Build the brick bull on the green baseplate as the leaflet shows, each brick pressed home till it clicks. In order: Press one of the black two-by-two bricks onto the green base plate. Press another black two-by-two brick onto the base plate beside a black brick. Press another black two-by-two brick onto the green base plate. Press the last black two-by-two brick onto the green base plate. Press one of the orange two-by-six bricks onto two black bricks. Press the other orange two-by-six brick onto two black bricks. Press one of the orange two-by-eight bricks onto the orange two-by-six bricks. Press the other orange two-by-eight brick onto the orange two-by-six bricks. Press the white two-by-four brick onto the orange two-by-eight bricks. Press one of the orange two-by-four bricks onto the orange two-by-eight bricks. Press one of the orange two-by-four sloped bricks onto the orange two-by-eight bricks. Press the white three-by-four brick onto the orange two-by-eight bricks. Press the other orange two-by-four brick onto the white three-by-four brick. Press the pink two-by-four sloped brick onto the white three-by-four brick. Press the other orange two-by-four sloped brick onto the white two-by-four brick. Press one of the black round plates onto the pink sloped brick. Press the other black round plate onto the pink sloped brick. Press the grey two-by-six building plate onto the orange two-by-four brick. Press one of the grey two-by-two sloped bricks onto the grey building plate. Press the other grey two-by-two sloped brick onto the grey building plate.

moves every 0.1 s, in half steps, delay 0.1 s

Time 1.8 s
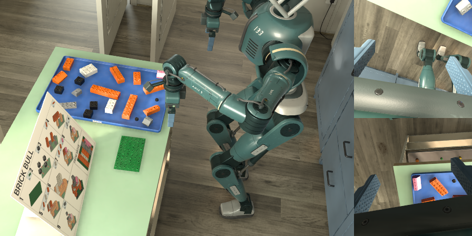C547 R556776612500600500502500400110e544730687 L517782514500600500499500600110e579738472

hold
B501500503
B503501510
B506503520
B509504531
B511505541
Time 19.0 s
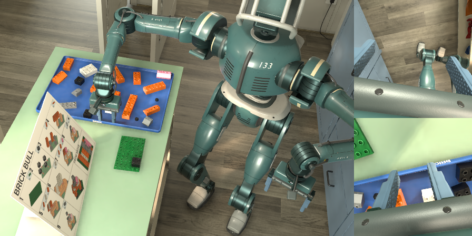C547 R453822540501600502402500518043e471753611 L605782429500600500418500557110e675738456

R416500554497504500500
R429502537499504502500
R460510517
R486516505
R500512500
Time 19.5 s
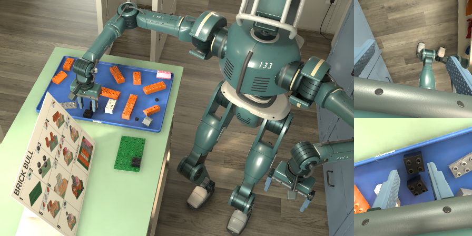C547 R436823550500600500402500521043e472753614 L605782429500600500418500557110e675738456

Re499492502
hold
hold
R500502500500500500500
R500504500
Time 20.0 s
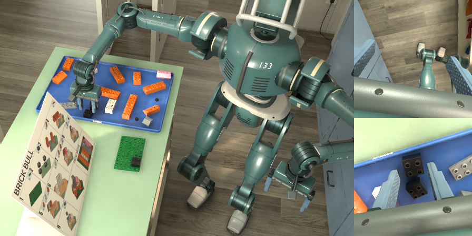C547 R436824550500600500402500521043e472752614 L605782429500600500418500557110e675738456

R498510499
R500516497
R500522497
R500524500
R499520502
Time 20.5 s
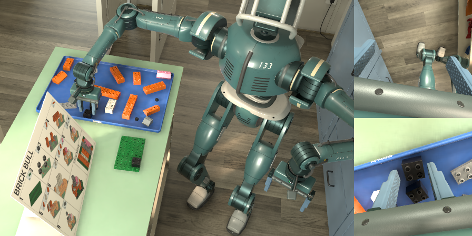C547 R436828550500600500402500521043e472753612 L605782429500600500418500557110e675738456

R500512500
hold
R500502500
R500500500500500500460
R500500500500500500460
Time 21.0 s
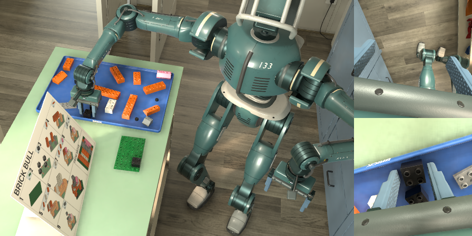C547 R436830550500600500402500521043e471753612 L605782429500600500418500557110e675738456

R500500500500500500460
R500500500
hold
hold
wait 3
R500472500
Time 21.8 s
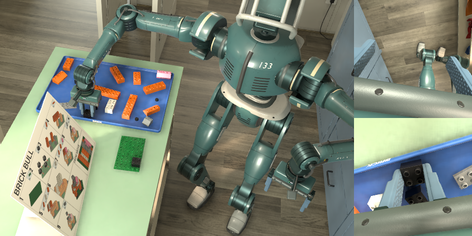C547 R436830550500600500402500521030e471753612 L605782429500600500418500557110e675738456

R505446496
R535444477
R565458454500498500500
R579478432500494500500
R577492418501494498500
